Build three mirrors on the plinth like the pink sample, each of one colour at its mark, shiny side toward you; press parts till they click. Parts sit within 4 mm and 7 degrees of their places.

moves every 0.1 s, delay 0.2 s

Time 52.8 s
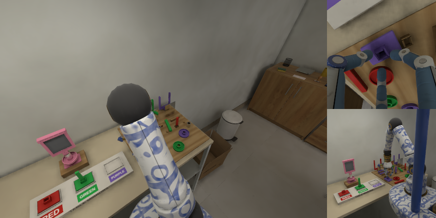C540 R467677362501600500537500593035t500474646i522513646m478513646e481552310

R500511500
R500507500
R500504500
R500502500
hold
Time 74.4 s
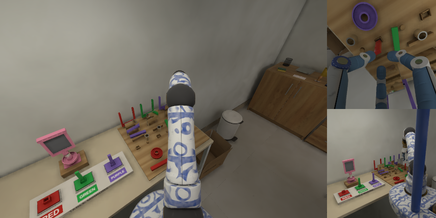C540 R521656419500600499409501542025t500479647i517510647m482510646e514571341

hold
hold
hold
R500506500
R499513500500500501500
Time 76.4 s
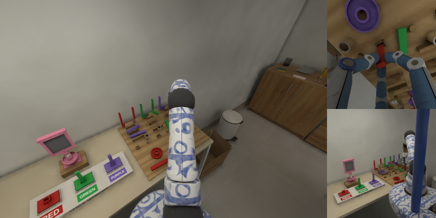C540 R522669420500600500409500542012t500487647i513507647m487508647e515576345

Rt500508494i490494493m511493493
Rt500512493i487492491m515491491
Rm514492492
Rt500510495i489493493m513492492
Ri489494494
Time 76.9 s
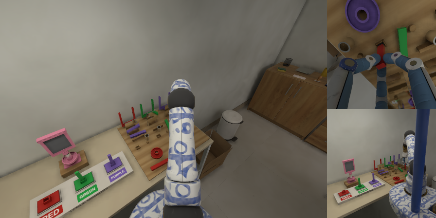C540 R522669420500600500409500542008t500490646i510506645m488507646e515576345

hold
hold
R500491499
R499481499
R496474496e493487492
R490470492e490482488
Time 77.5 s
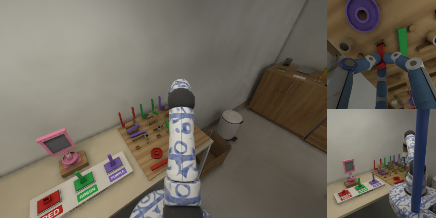C540 R522668420500600500409500542008t500490646i510506646m489507646e515575344

R479469484e488476481
R470470477m512491492
R463474473
R459478470
R458482469
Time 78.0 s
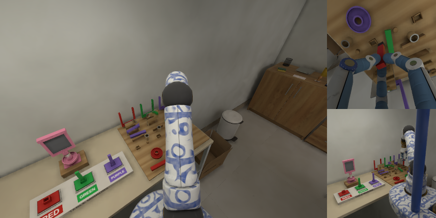C540 R514652414500600500409499542008t500490646i510506646m489507646e509564336

R458484468500500500500
R457486468
R457487468
R457489468
R457490467
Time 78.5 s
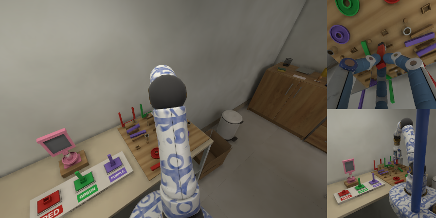C540 R491642397500600501409499542008t500489646i510506646m489507646e501551320

R457491467
R457491468
R457492468
R456493467
R456494467m512490492
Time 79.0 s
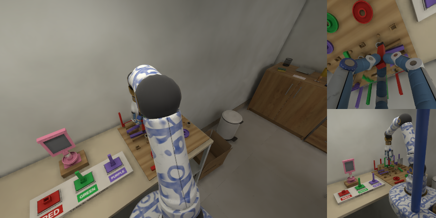C540 R468637379500600501409500542008t500489646i510506646m489507646e496545307

R457495468
R457495468
R456495467
R456496467
R457498468
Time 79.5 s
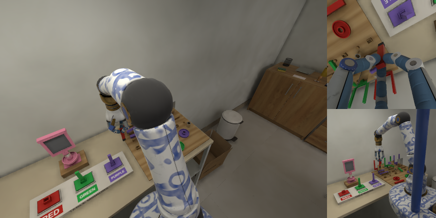C540 R445634361500600501409500542008t500489646i510506645m488507646e491543300

R457498467
R456498467
R456500467
R457501467
R457502468
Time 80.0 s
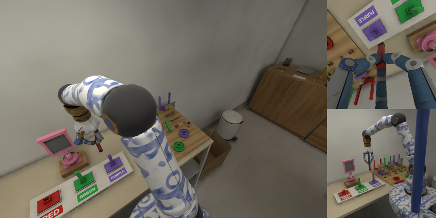C540 R418632341501600501409500542008t500489646i510506645m488507646e481546297

R457503468
R457505467
R456507467
R457510468
R458513469
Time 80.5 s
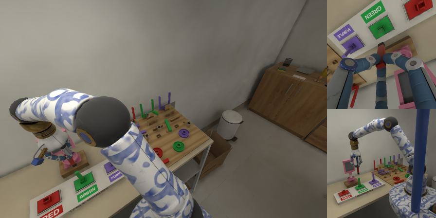C540 R397634325501600501409501542008t500489646i510506645m488507646e470551295

R460518470
R463523473
R472528479
R481529486
R490524493
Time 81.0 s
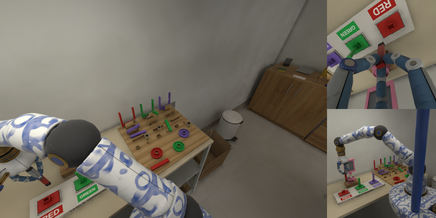C540 R375643308501600501409501542008t500489646i510506645m488506646e453564292

R496518497
R499509500
hold
hold
hold
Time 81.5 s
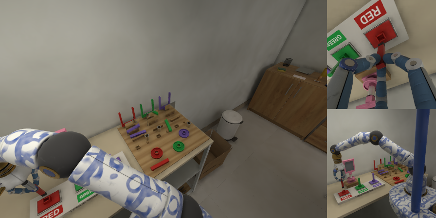C540 R369654304501600501409500542008t500489646i510506645m488506646e447570291

R501503495501500499500t499510495i490494495m512489492
R502506490
R501508491502500499500
R501507494
R501506497
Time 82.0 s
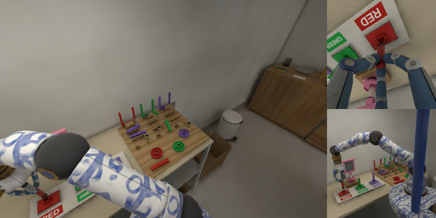C540 R370655302502600502409501542008t500489646i510506646m488506646e447570290

R500505500
R500505500
R500505500
R500506500
R500507500
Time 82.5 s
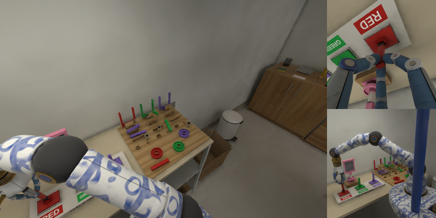C540 R370659300502600503409501542008t500489646i510505646m488506646e446571289

R500508500
R501508500t499511494i491493494m513490491
hold
R500501500
R500501500t499511495i491494495
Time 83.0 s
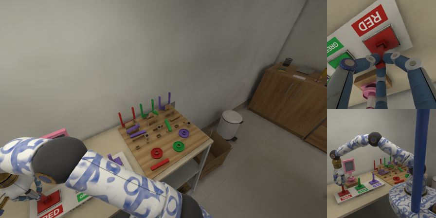C540 R370663300502600503409501542008t500489646i510505646m488506646e445572289

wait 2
Rt500506497i496497497m507495496
Rt500500499i499500500m501500500
Rt500499500i501500500m499500500
Rt500498500i501501500m499500500
Rt500498500i502501500m498501500
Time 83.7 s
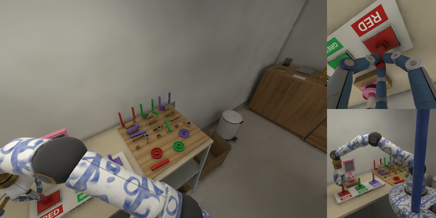C540 R370663300502600503409500542010t500488646i511505646m487507646e445572289

Rt500497500i503502500m498501500
Rt500494500i505503501m495503500
hold
Ri503503500m498502500
Ri502502500
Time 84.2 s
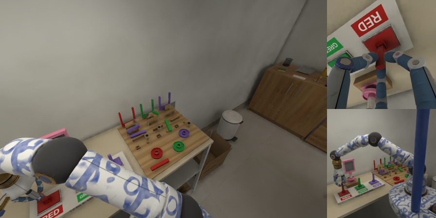C540 R370663300502600503409501542019t500482647i514508646m484509646e445573289

R500496500t500495500i505503500m497502500
R500491500t500490500i510506500m492505500
R501487501t500485500i514508500m487508500
R502485502t500483500i516509500m484509500
R506487505499500500500t500487500i512507500
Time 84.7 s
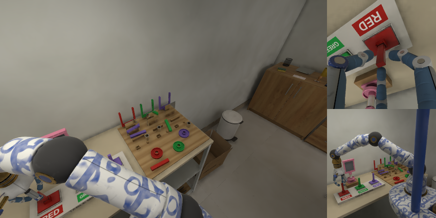C540 R370661300502600503409501542035t500474647i522513646m478513646e445572289

R512493509m492504500
R514497511499500501500
R514500510
R511501509499500500500
R509501507
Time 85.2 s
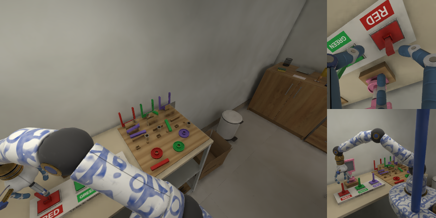C540 R375657304501600502409500542067t500458647i536521646m464520646e450567291

R506501505499500500500
R504501503
R502502502
R501503501
R500504500
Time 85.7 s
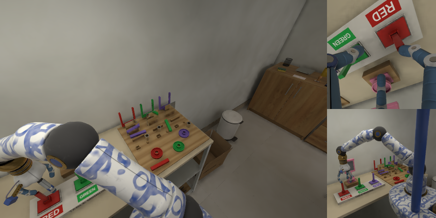C540 R378657307501600500409500542068t500458647i536521646m464521646e453564293

R500506499
R499509499
R499511499i502501502
R499513499i503502503
R499514499i504503504
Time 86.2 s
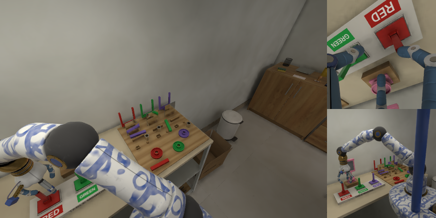C540 R378659307499600500409499542066t500458647i534519644m464521646e452565293

R500515500i506504504
Ri507504505
Ri508505506
Ri509506506
Ri510507507
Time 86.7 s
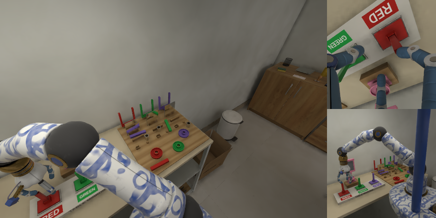C540 R376659307497600499409498542065t500458647i533518643m464521646e452565294

R502509501i511507507
R503502502i511508506
R504495502i511508505
R502489501i510507503
R507484502t500495500i510506500m496503500
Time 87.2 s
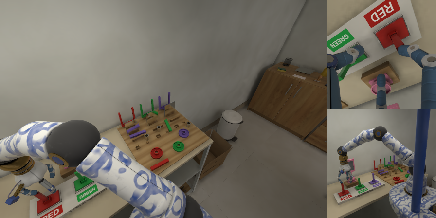C540 R378658307498600499409499542068t500458647i536521648m464521646e453564293

R516481508t500492500i502501497m494504500
R527484514t500493500i498499497
R537488519i497498497
R544492523i498498499
R547495525
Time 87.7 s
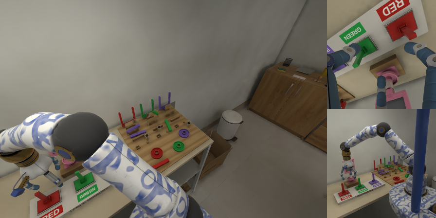C540 R387650312500600500409500542083t500451647i544526648m459524646e459558293

R547499525
R547501524
R547502524
R547504525
R547505525
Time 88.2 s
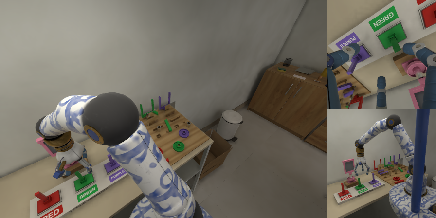C540 R412649325500600500409500542082t500451647i543525647m458524646e476547295

R547506525
R547506524
R547507524
R547508524
R546509524
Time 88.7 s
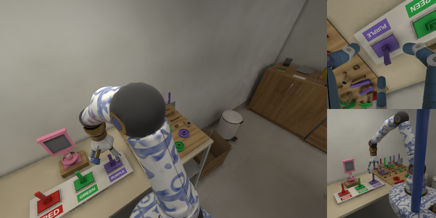C540 R438652339500600500409500542082t500451647i543525647m458524646e489543295

R546511524
R546512524
R545513524
R544515524
R544518523
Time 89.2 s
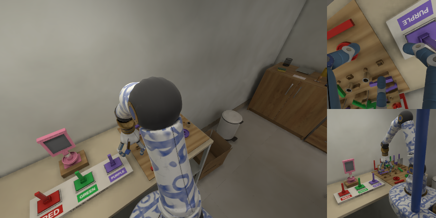C540 R463657352500600500409500542082t500451647i543525647m458524646e496542298

R542521522
R536524519
R528526515
R518523509
R509519504
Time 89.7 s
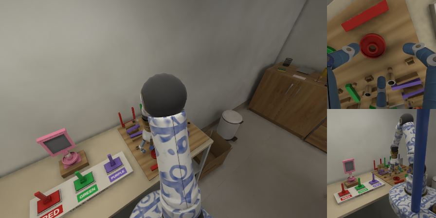C540 R485669363500600499409500542082t500450647i543525647m458524646e500545309

R503512501
R500505501
R500501500
hold
hold
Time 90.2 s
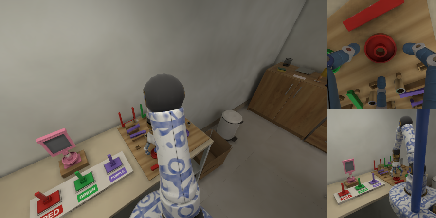C540 R489676365500600500409500542082t500450647i543525647m458524646e500549316

R501505500
R502512500
R501517500
R500517500
R500515500
R500511500500500500500
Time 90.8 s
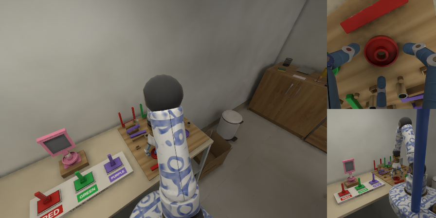C540 R489681365500600500409500542082t500450647i543525647m458524646e499551319

R500507499
R500504499
R500502500
hold
hold
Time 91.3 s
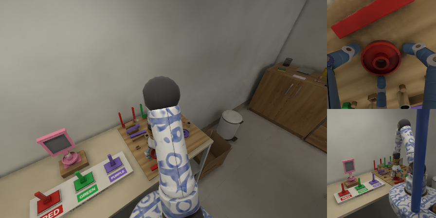C540 R489686365500600500409500542082t500450647i543525647m458524646e498554323

Rt500503500i497499500m502499501
Rt500508500i493496500m507496501
Rt500512500i489494500m510494500
Rt500502500i498499500m502499500
Rt500504499i494497499m506497499
Rt500507498i490494497m510494497
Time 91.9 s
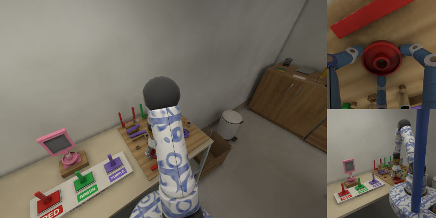C540 R489686365500600500409500542069t500458647i538522647m463521647e498554323

R500499500t500509498i488493497m512493497
R500491500
R499482499i489495498
R494472496
R486466492
R475465487
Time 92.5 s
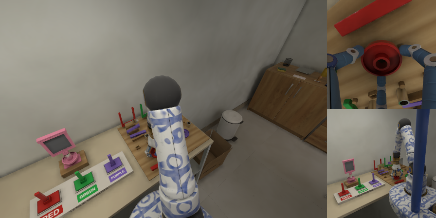C540 R489682365500600500409500542067t500458646i537521646m464520646e499552320

R466467483
R460471481
R458475480
R457478479
R456480478
